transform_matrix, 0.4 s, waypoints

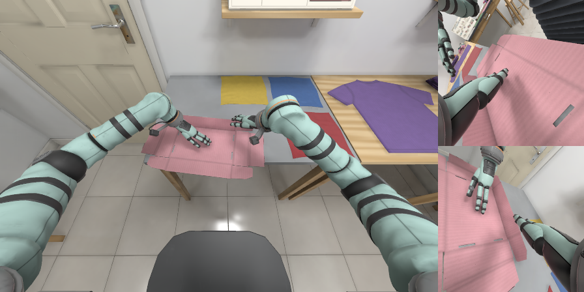R 505 -101 845, -4 -2 -100, 88 48 -4, 25, tips 47 87 63, 23 120 81, 4 128 86. L 538 124 770, 13 13 -98, 17 97 15, 22, tips 47 -87 62, 22 -120 81, 3 -124 91. Base. Head 0 45. Camera 181 0 1280, 54 0 -84, 0 -100 0
right matrix: -0.482 0.875 -0.038 0.505 0.876 0.482 -0.022 -0.101 0.000 -0.044 -0.999 0.845; gripper: 0.025; thumb: 0.047 0.087 0.063; index: 0.023 0.120 0.081; middle: 0.004 0.128 0.086
left matrix: -0.976 0.173 0.132 0.538 0.190 0.974 0.126 0.124 -0.107 0.148 -0.983 0.770; gripper: 0.022; thumb: 0.047 -0.087 0.062; index: 0.022 -0.120 0.081; middle: 0.003 -0.124 0.091
base: 0.000 0.000 0.000
head: 0.001 0.787

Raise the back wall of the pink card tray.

right matrix: -0.662 0.748 -0.045 0.439 0.749 0.661 -0.032 -0.093 0.006 -0.055 -0.998 0.827; gripper: 0.024
left matrix: -0.987 0.107 0.121 0.540 0.124 0.982 0.142 0.122 -0.104 0.155 -0.982 0.778; thumb: 0.047 -0.087 0.063; index: 0.023 -0.120 0.082; middle: 0.004 -0.125 0.089
